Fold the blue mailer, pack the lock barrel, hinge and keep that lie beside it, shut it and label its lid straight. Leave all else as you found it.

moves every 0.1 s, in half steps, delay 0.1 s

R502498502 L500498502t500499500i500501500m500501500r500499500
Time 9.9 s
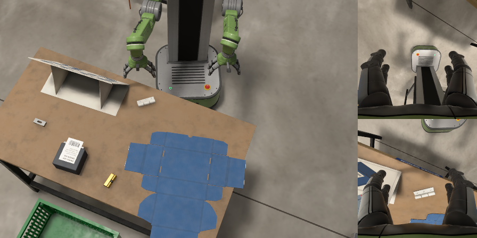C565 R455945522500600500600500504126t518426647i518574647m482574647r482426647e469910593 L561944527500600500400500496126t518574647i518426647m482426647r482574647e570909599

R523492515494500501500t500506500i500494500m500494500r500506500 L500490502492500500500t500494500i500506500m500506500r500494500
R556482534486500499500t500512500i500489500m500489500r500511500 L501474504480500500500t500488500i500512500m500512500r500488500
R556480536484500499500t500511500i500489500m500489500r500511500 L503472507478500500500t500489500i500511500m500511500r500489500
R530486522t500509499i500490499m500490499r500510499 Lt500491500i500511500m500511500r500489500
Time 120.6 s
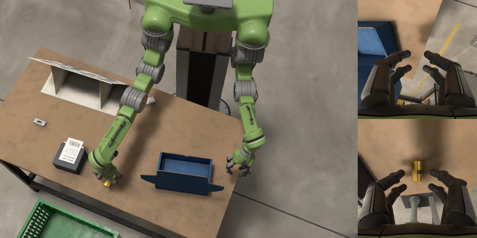C565 R425951389500600500587500451051t518467647i518534647m482533646r482467647e455896460 L568937393482596479597514482026t518521646i518479646m482480646r482521646e578907477

R500518502500504498500
R500554502500508498500
R500574502500508500500
R502564502
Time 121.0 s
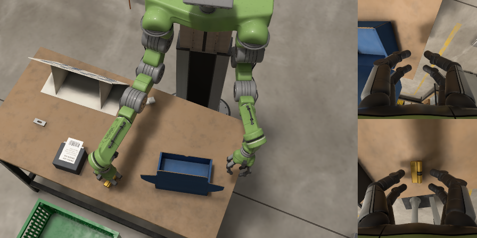C565 R425958389501600500585500448051t518467647i518534647m482533646r482467647e455900459 L568937393482596479597514482026t518521646i518479646m482480646r482521646e578907477

R502538502e500508500
R502514502498502500500
hold
hold
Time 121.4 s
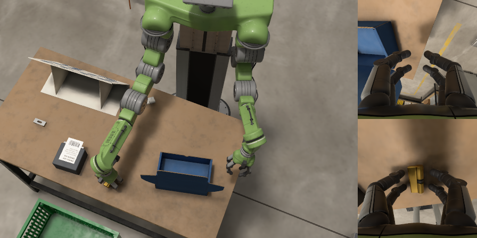C565 R425965388500600500584500446051t518467647i518534647m482533646r482467647e455901460 L568937393482596479597514482026t518521646i518479646m482480646r482521646e578907477

Rt500506500i500494500m500495500r500505500
hold
Rt500506500i500494500m500495500r500506500
Rt500506500i500494500m500495500r500506500
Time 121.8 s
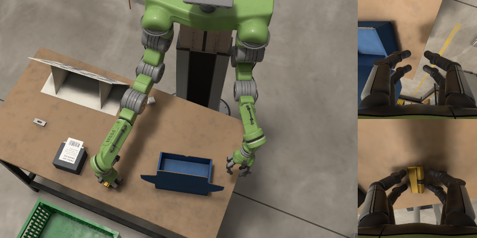C565 R425965389500600500584500446041t518472647i518529647m482529647r482470647e455901460 L568937393482596479597514482026t518521646i518479646m482480646r482521646e578907477

Rt500506500i500494500m500495500r500506500
Rt500503500i500494500m500495500r500506500
Rt500499500i500494500m500495500r500506500
Ri500499500m500495500r500506500
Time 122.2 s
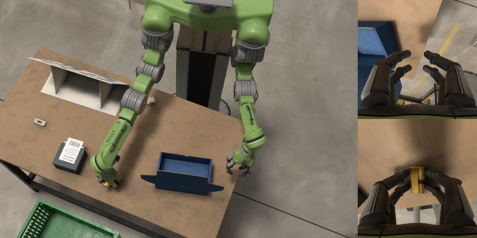C565 R425965389500600500584499446030t518477647i518523647m482524647r482477647e455901460 L568937393482596479597514482026t518521646i518479646m482480646r482521646e578907477

Rt500505498i500495498m500496499r500505498
Rt500513496i500485494m500486495r500515494
Rt500519494i500475490m500477491r500524490
Rt500520492i500472488m500473488r500527488
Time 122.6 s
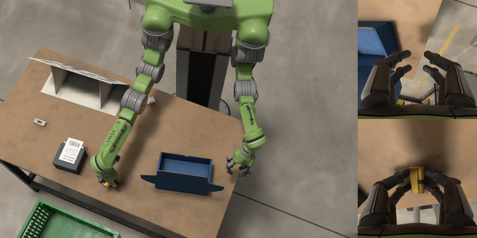C565 R425965389500600500584499446027t518478646i518521646m482522646r482479646e455901460 L568937392482596479597514482026t518521646i518479646m482480646r482521646e578907477

Rt500519493m500474489r500526489
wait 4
R502496502
hold
hold
R502470502498500502500
R502442502495500503500
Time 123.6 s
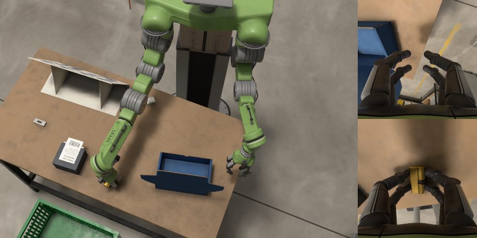C565 R425964389500600500584499446026t518479646i518521646m482522646r482479646e455901460 L568937392482596479597514482026t518521646i518479646m482480646r482521646e578907477

R501410504490500508500
R507398507487498512500
R529400520485490511500
R552418533486480507500
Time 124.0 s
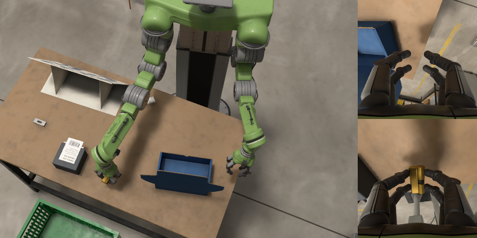C565 R427945390494599490586500449026t518479646i518521646m482522646r482479646e459898466 L568937393482596479597514482026t518521646i518479646m482480646r482521646e578907477

R576450548489470504500
R593478556493464503500
R602494562496462501500
R603494558496464499500e545534562 Le500498498
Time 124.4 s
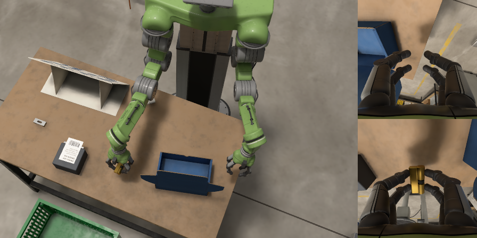C565 R444938400494598482595500470026t518479646i518521646m482522646r482479646e469903481 L568937393482596479597514482026t518521646i518479646m482480646r482521646e578907477

R607496538498472500500
R612500513502480498500
R614502491
R615504478507496497500e531492476 Le500498498
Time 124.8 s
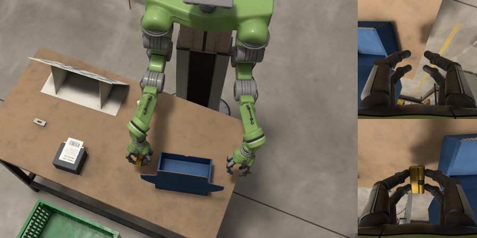C565 R466938404496598480599500484026t518479646i518521646m482522646r482479646e477906487 L568936393482596479597514482026t518521646i518479646m482480646r482521646e578906477

R614502472507498497500
R614500470507498497500
R612502472505500497500
R605500474504500499500
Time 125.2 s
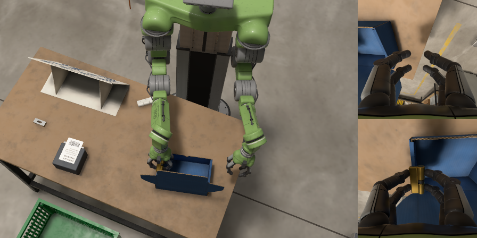C565 R489939398497599485599500485026t518479646i518521646m482522646r482479646e484903480 L568937392482596479597514482026t518521646i518479646m482480646r482521646e578906477

R568498485
hold
R500500502498500498500
R495498503
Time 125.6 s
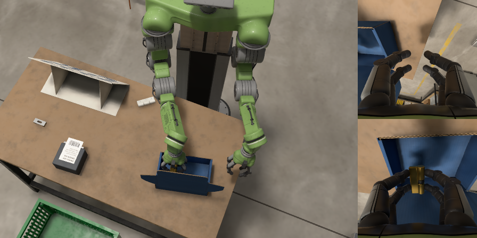C565 R498939396497599486599501485026t518479646i518521646m482522646r482479646e488901477 L568937392482596479597514482026t518521646i518479646m482480646r482521646e578906477

R497506504500500498500t500522491i500469486m500470487r500529487
R497542504509500498500t500525489i500464482m500465483r500534484
R495582503517500497500t500526488i500463481m500464482r500535483
R496598501519500496500
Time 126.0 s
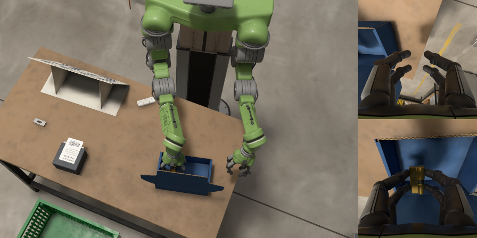C565 R498948397499600493599500485026t518479646i518521646m482522646r482480646e487904475 L568937393482596479597514482026t518521646i518479646m482480646r482521646e578906477

R496590499515502497500
R498568502
R499546504502500500500t500520492i500471487m500472488r500527488
R501520504t500507498i500489497m500490497r500510497
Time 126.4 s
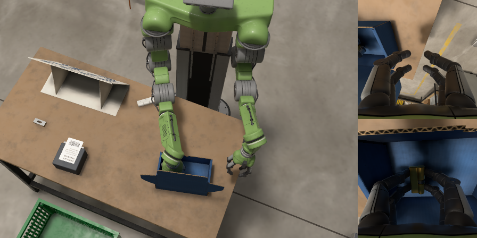C565 R498963396500600500599500484026t518479646i518521646m482522646r482480646e487908473 L568937392482596479597514482026t518521646i518479646m482480646r482521646e578906477

Rt500499500i500501500m500501500r500499500
Rt500499500i500501500m500501500r500499500
Rt500499500i500501500m500501500r500499500
R498498502t500498500i500501500m500501500r500499500
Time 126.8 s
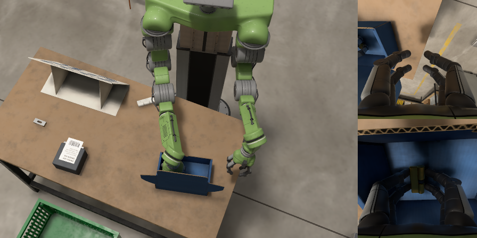C565 R498964397500600500599500484031t518477647i518523647m482524646r482477647e487908473 L568937393482596479597514482026t518521646i518479646m482480646r482521646e578906477

Rt500497500i500503500m500503500r500497500
Rm500503500
hold
Ri500502500m500501500r500498500
hold
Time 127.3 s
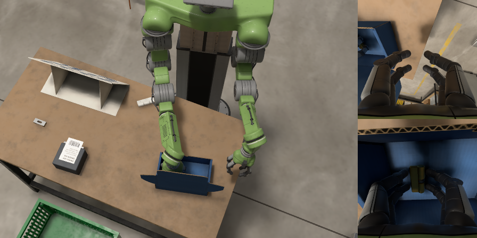C565 R498964396500600500599500484037t518474647i518527647m482527647r482473647e487909473 L568937392482596479597514482026t518521646i518479646m482480646r482521646e578906477

Rm500499500
R500496502
R500480502
R500458502498500500500
R499436504494500501500
R499424504489500502500m500501500
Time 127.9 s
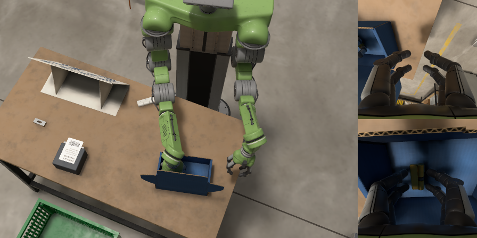C565 R498959396500600499599500484038t518474647i518527647m482526646r482473647e487906474 L568937392482596479597514482026t518521646i518479646m482480646r482521646e578906477

R499416504483500503500t500499500
R499418504481500502500
R499446504487500502500
hold
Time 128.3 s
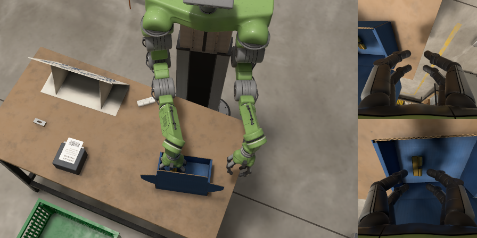C565 R497942396498599487599500484038t518473647i518527647m482527647r482473647e487902478 L568937393482596479597514482026t518521646i518479646m482480646r482521646e578906477

R500498502
R500500502500500500500
hold
hold
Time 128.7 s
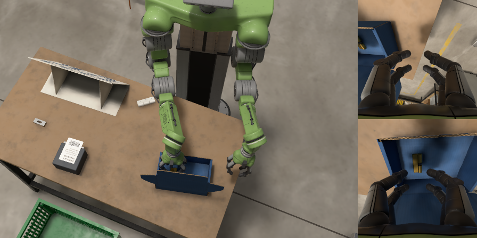C565 R497942396498599486599500484039t518473647i518527647m482527647r482473647e487902478 L568937392482596479597514482026t518521646i518479646m482480646r482521646e578906477

hold
hold
hold
R498500502
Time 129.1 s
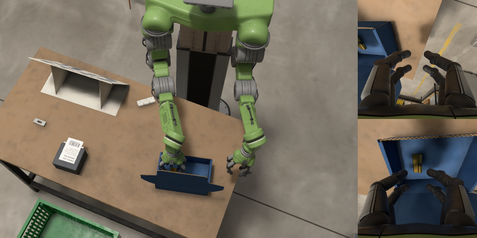C565 R497941397498599486599500484039t518473647i518527647m482527647r482473647e487902478 L568937393482596479597514482026t518521646i518479646m482480646r482521646e578906477

hold
R500500502
hold
hold
R497460505492498500500
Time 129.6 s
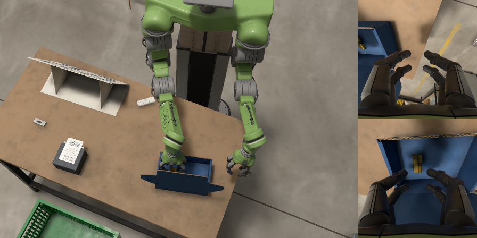C565 R497942397498599486599500484039t518473647i518527647m482527647r482473647e487902478 L568937393482596479597514482026t518521646i518479646m482480646r482521646e578906477

R494422509484498499500
R494400511478498498500
R496402511480498498500
R494402511480498498500
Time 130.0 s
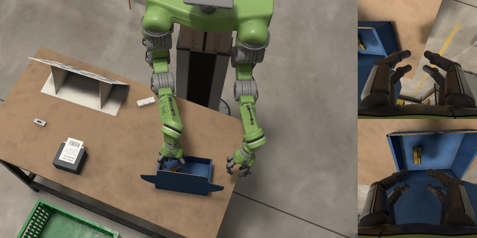C565 R496924398500596473599496486039t518473647i518527647m482527647r482473647e486898483 L568937393482596479597514482026t518521646i518479646m482480646r482521646e578906477

R494402509480498498500
R494404509480498498500
R494404509480498498500
R494404509480498498500
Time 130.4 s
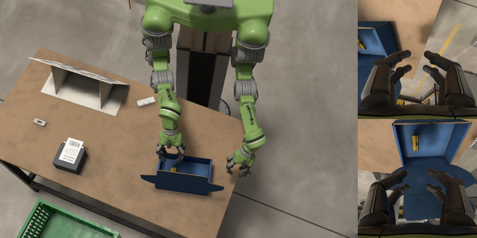C565 R495904399502591459599493488039t518473647i518527647m482527647r482473647e486897482 L568937392482596479597514482026t518521646i518479646m482480646r482521646e578906477

R494408509482498498500
R496440507488498500500
hold
R500498502
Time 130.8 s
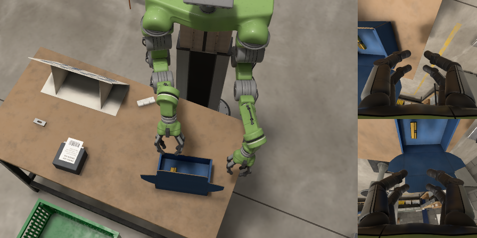C565 R495891400503587451599491490039t518473647i518527647m482527647r482473647e486895481 L568937393482596479597514482026t518521646i518479646m482480646r482521646e578906477

hold
hold
B497494495
B491484488
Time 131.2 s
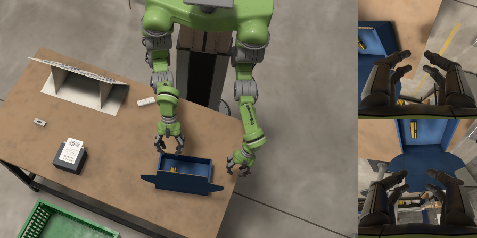C565 R494892400503587451599491490039t518473647i518527647m482527647r482473647e485895481 L567937392482596479597514481026t518521646i518479646m482480646r482521646e578906477

B484472479
B477461471
B472452464
B468446459
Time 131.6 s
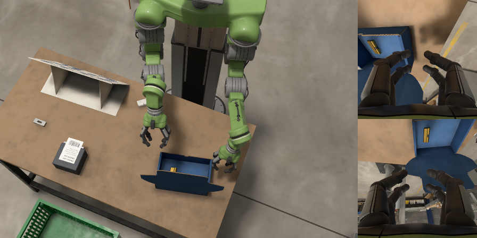C565 R471892414499587451598491482039t518473647i518527647m482527647r482473647e468895496 L543937401480596480595514474026t518521646i518479646m482480646r482521646e560906485

B466444457
B465443456
B466445458
B469450462
